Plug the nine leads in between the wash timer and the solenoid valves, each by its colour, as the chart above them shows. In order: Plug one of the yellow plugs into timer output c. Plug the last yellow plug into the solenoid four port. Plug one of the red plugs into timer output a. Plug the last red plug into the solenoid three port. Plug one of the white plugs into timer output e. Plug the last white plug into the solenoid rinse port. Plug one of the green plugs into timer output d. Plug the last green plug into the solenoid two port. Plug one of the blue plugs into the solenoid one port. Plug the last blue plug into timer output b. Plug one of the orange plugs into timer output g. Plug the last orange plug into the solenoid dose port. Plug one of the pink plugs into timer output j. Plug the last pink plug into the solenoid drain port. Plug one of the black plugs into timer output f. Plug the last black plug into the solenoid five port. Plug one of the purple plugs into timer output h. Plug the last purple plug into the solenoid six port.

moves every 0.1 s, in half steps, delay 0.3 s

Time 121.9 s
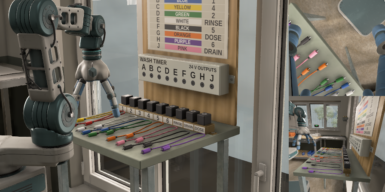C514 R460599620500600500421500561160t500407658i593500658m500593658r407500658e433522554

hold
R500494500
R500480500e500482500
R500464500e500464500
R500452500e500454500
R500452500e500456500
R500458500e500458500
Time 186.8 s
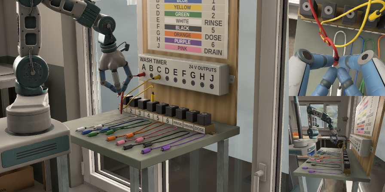C514 R478601705523593529516526405011t500480656i517500656m500510653r490500653e404508663

R553526531520500483500
R535520526511500491500
R525512520505500497500
R515506513t500509496i484500492m500491495r509500495
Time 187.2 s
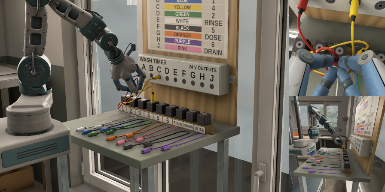C514 R490604713537580548521543412010t500481656i516500656m500510653r491500653e411508664

R509504508501500499500t500505498i491500496m500498499r502500499
Rt500503499i493500497m500499500r500500501
Rt500504499m500499500r501500500
hold
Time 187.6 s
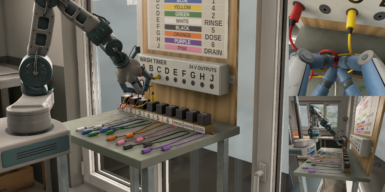C514 R495606717540577551522546414011t500480656i517500656m500510653r490500653e419509666

Rt500505498m500497499
hold
R501502499t500506498i490500496m500496498r504500498
R503506497500500497500
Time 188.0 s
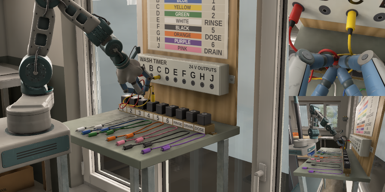C514 R495606717540576551523546414013t500480657i517500656m500512654r489500654e419509666

R503508497t500507497i490500495m500495498r505500498
R500508497i489500495
R500508497499500499500e500508503
R500508500
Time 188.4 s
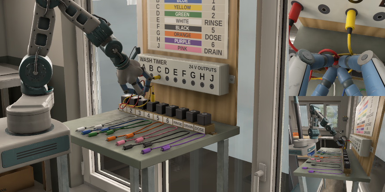C514 R496607717541576551523545414012t500480657i517500657m500511654r489500654e420509666

R499506501
R501504499
R501504499
hold
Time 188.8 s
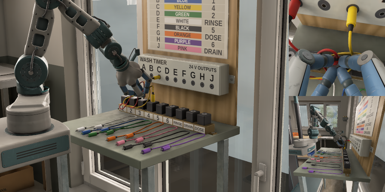C514 R495608716541576550524545414012t500480657i517500657m500511654r490500654e420510666

R500504500
hold
R500504500t500508497i488500494m500494497r506500497
Rt500509496i485500493m500491495r509500495
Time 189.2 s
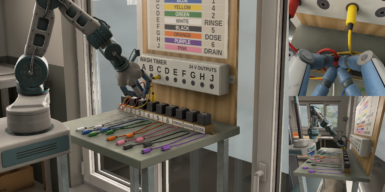C514 R496609716541576550524545414012t500480657i517500657m500511654r490500654e421510666

Rt500511495i483500491m500489494r511500494
Rt500513494i481500489m500487492r513500492
Rt500514492i478500487m500485490r515500490
Rt500516492i476500486m500482489r517500489
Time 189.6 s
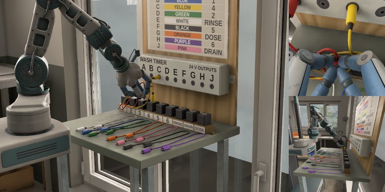C514 R496609716542576551524545414011t500480657i516500657m500510654r490500654e421510666

R500506500m500483489
R500510500
R500512500
R500514500
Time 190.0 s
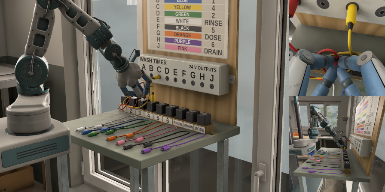C514 R496609716542576551524545414009t500481656i515500656m500509654r491500653e421510666

R500518500
R500518500
hold
hold
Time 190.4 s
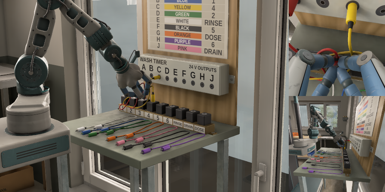C514 R496610716542575551524545414009t500481656i515500656m500509654r491500653e422511666

R499516501
hold
hold
R500508500499500501500t500513493i480500488m500486491r514500491
R500502500500500500500t500505497i492500494m500498497r502500497
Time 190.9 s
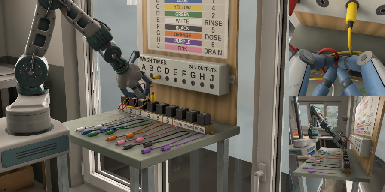C514 R496610716542575551524545414009t500481656i515500656m500509654r491500653e422511666

R500502500t500496501i506500500m500512503r488500503
R500500500t500493502i511500502m500516504r483500504
R500490503497500503500t500493502i511500502
R502480507499498504500t500494501i510500502
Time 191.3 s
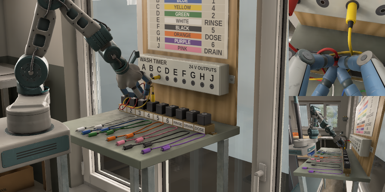C514 R496610716543574552524546414011t500481656i516500656m500510654r491500653e422511666

R502480510499498504500i507500501
R506484511499498504500i505500501
Rm500501500
hold
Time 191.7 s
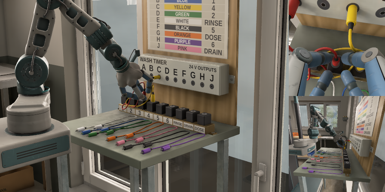C514 R496609717541576551524545414033t500473658i526500657m500525657r475500657e421510666

R499498501500500500500
Rt500499500i501500500
Rt500501500
Rt500512500i488500500m500488500r511500500
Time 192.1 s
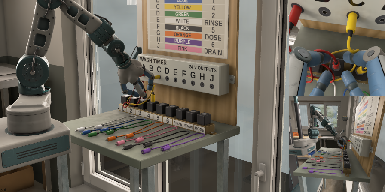C514 R496607718539577551523545414035t500472658i529500658m500526657r474500657e421510666

hold
Rt500505500m500496500r504500500
Rt500509496i487500494m500487494r513500494
Rt500518491i475500485m500474485r526500485
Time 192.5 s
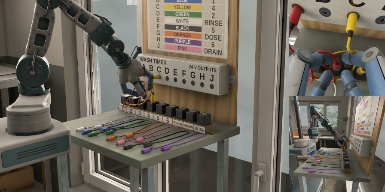C514 R496606718539577551523545414018t500481658i521500658m500519658r481500658e420510666

Rt500521488i471500480m500469480r531500480
Rt500515492i478500486m500481488r519500488
hold
R501504501t500516491i477500485m500480487r519500488
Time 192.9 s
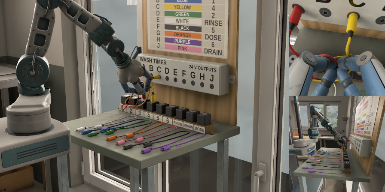C514 R496607718539577551523545414004t500486656i514500656m500509654r491500654e420510666

R501508501t500517490i475500483m500478485r521500486
R501514501r522500485
R501522501i475500484m500478485r521500486
R501526501i476500484
R500530503t500516491m500479486r520500487
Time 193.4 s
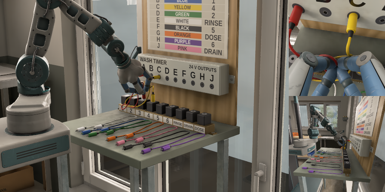C514 R496607718539577551524545414004t500487656i514500656m500509654r491500654e421510666

R500524503
R500522500
R500518500
R500510500
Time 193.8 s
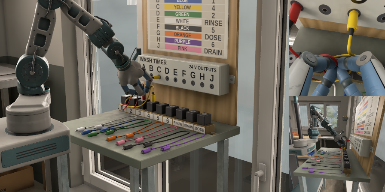C514 R496608718540576552524546414003t500487656i514500656m500509654r491500653e422511667

R500506500
R500506500
hold
hold
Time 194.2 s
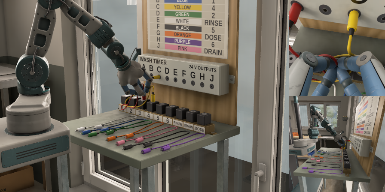C514 R496608718540576551524546414003t500487656i514500656m500509654r491500654e422510666

R500500500500500500500
hold
hold
hold
Rt500515491i478500486m500481487r518500488
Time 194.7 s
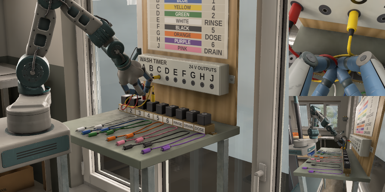C514 R496608718539576551524545414004t500487656i514500656m500509654r491500654e421510666

R500504500t500507495i488500492m500491494r508500494
R500506500t500496500i502500499m500506501r494500501
Rt500491502i509500502m500513504r486500504
Rt500491502i509500502
Rt500492502i509500502m500508502
Rt500494501i507500502
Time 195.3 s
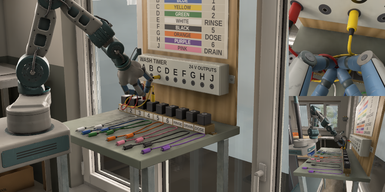C514 R496608718539576551524545414009t500484656i516500655m500513655r488500654e422510667

hold
R500498500m500501500
R500496497m500499500
R495490493t500504498i493500497m500494497r506500497
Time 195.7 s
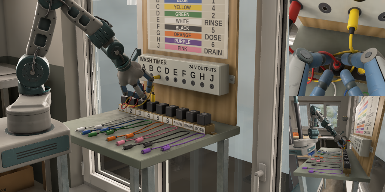C514 R496609718539576551524545414029t500475658i525500658m500522657r477500657e422511667

R491482486499500501500t500509496i486500494m500487494r513500494
R480472477496500504500t500512495i482500492m500483492r517500492
R463464461492502512500t500498501i502500501m500503502r497500502
R443462446483504522500t500494504i510500505m500511505r489500505
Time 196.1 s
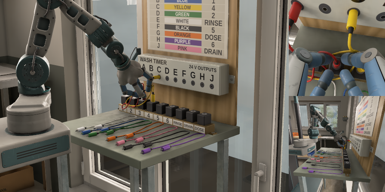C514 R495607717539576551524545414024t500477657i522500656m500519656r480500656e421510666

R423470433471506536500
R410484424460506545500t500498501
R404498419455508551500
R401512419452510554500i501500500
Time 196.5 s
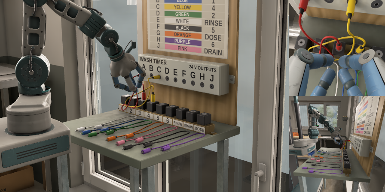C514 R486600708531584543517540410022t500478657i520500656m500519656r481500656e410508664

R402522420450510552500
R404532424450510549500m500501500
R408544428449510548500
R414554434449510545500
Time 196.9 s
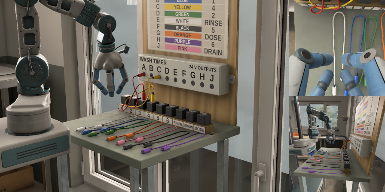C514 R465601690501599513502513401026t500477657i523500658m500522657r477500657e402508662

R428560443451508542500
R444558455457506536500
R464548471467504527500
R479532484480502517500
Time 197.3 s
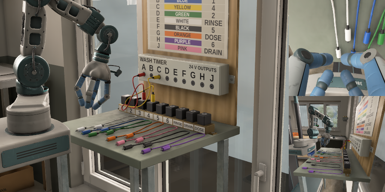C514 R446610675469593480496478403027t500477657i523500658m500523657r477500657e409508666

R490514493490500508500
R497504497
hold
hold
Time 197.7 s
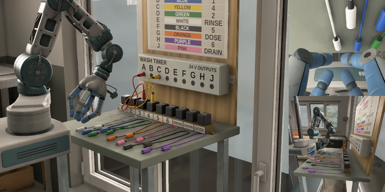C514 R439619669453580463499458409027t500477657i523500658m500523657r477500657e425513674

R502508504497498503500
R505518507493494507500e523522526
R510528509491494510500e539532535
R510532509491494510500e549534536
R509530508492496509500
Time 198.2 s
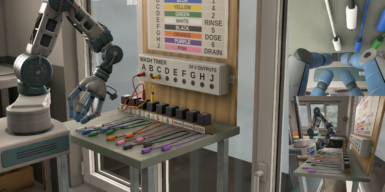C514 R439619669452579462500457410027t500477657i523500658m500523657r477500657e427514676

R506526505
R503520503499500501500
R500512500
R501510499
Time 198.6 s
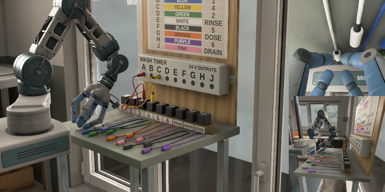C514 R441626671448572455508451413027t500477657i523500658m500523657r477500657e437521684

Rt500497502i503500502
Rt500496502i504500502
Ri505500502
Rt500495502
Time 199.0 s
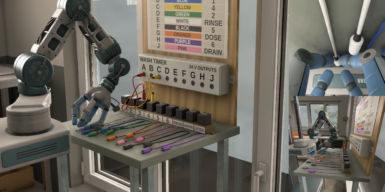C514 R441627671447572454508451413024t500480656i520500656m500523657r477500657e438522684

Rt500501502i504500502m500495500r505500500
Ri503500501
Rt500502501m500495500r505500500
Rt500499500i502500501m500499499r501500499
Rt500504498i493500498m500492496r508500496
Rt500510495i485500493m500485491r516500491
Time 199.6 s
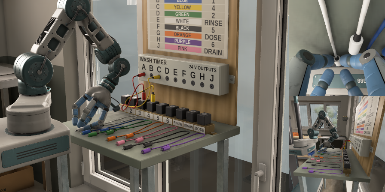C514 R441627671447572455508451413020t500481657i520500656m500520657r480500657e438522684

R500508500t500513493i481500490m500481489r519500489
hold
Rm500488493r511500493
hold
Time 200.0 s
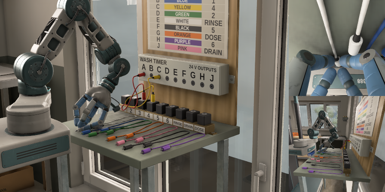C514 R441627671447572455507451413011t500482656i519500656m500512654r489500654e438522684

hold
hold
hold
R500502500
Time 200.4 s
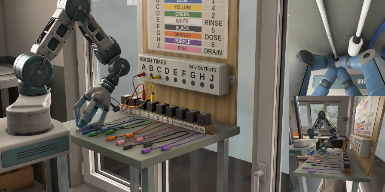C514 R441628671448572455507451413008t500483656i518500655m500510652r491500653e438522684

R500496500
R501486499504498501500
R501474499507494501500t500510496i485500493m500492496r508500496
R507464498514486502500t500505498i492500496m500498499r502500499
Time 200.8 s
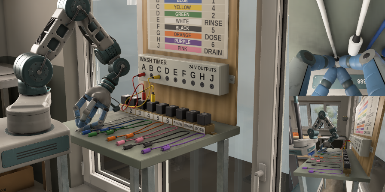C514 R441627671448572455507451413008t500483656i518500655m500510652r491500653e437522684

R513456501524478503500t500504498i494500497m500500501r499500500
R523450502533468502500i492500496m500499499r501500499
R531446501540458501500t500507497i489500496m500496498r505500498
R541448508543450501500t500509496i487500494m500493496r507500496
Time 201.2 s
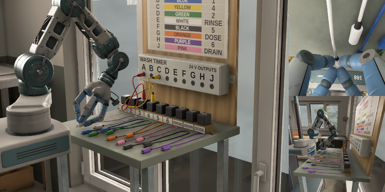C514 R442622671450575457514458410010t500482656i519500656m500511653r490500653e434518682

R550450510545446500500t500510495i485500492m500491495r509500495
R557452514542442498500t500511494i483500491m500490494r510500494
R563454516541440496500t500512494i481500490m500488493r512500493
R565456521539440492500
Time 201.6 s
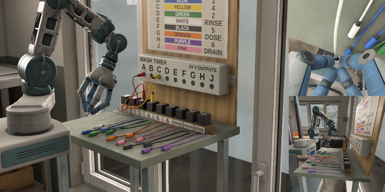C514 R449611672462586467543485411009t500482656i519500656m500511653r490500653e424511673

R568460520536440490500
R569462522533438487500
R569466525530436484500
R569470527529434483500
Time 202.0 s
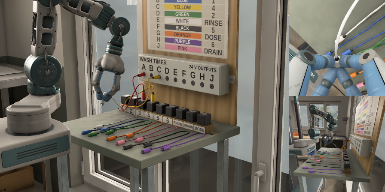C514 R463601677477596481577506436008t500483656i518500656m500510653r491500653e418508666

R568474526526434480500
R568476526523436478500
R567478528520436475500
R565480529517434472500
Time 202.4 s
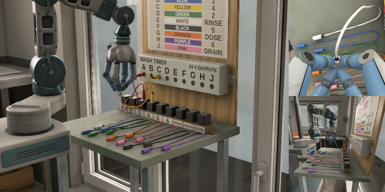C514 R478595682494600496598505480008t500483656i518500656m500510653r491500653e417508662

R562484529515436471500
R560488529514436467500e506500500
R558492528511438464500
R555494528508438461500
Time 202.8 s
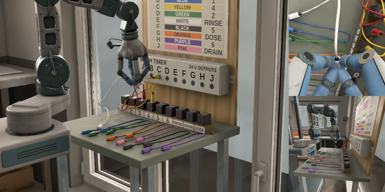C514 R493590689511599511595486527008t500483656i518500656m500510653r491500653e419508660

R554498527504440460500
R550500526501442457500
R542504525498442455500
R539508522496444453500
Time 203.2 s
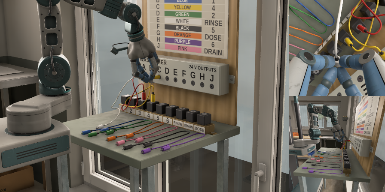C514 R505588695528593526568462563008t500483656i518500656m500510653r491500653e421508660

R536512519496448453500
R532512518495458458500
R528512517494468465500
R522510517494478476500
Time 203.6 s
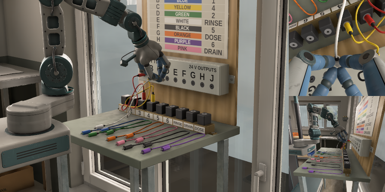C514 R515589701542582539521449583008t500483656i518500656m500510653r491500653e423508659

R518510513496488486500
R513504509500496492500t500510495i485500492m500492495r508500495
R507502507500498497500t500505498i492500496m500498499r502500499
Rt500504498i494500497m500501500r499500500
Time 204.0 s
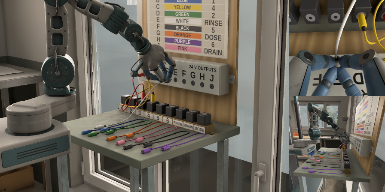C514 R521591705550573546492451587008t500483656i518500656m500510653r491500653e428508658

R503500500
Rm500499499
R500500500t500505498r502500499
hold
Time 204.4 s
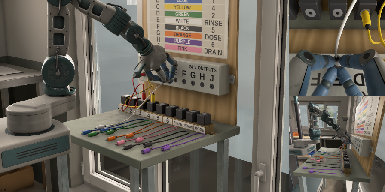C514 R522591706551572547489451587011t500482656i519500656m500512654r489500653e430508659

R501502501500502500500t500506497i490500495m500495498r504500498
R504502504500506500500t500507497i489500495r505500498
R505500507500508500500
R505500507499506501500
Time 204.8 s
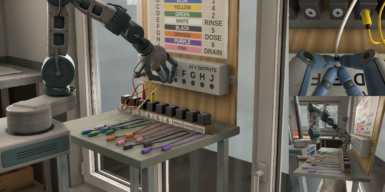C514 R522591706551572547489451587011t500482656i519500656m500512653r489500653e430508659

R506500505499504501500
R507502504
R504500504
hold
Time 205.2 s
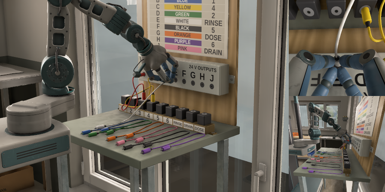C514 R523591707553573544493452587010t500482656i519500656m500511653r490500653e430508660

R503500503t500508497i488500495m500494497r506500497
R504500504t500510495i485500492m500491495r509500495
R504500504t500512494i482500490m500488493r511500493
R504500504t500513492i479500488m500486491r513500491
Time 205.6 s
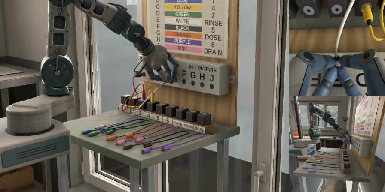C514 R524591708553573544494452587010t500482656i519500656m500511653r490500653e431508660

Rt500515492i477500487m500484490r516500490
Rt500516491i475500485m500482488r518500488
hold
hold
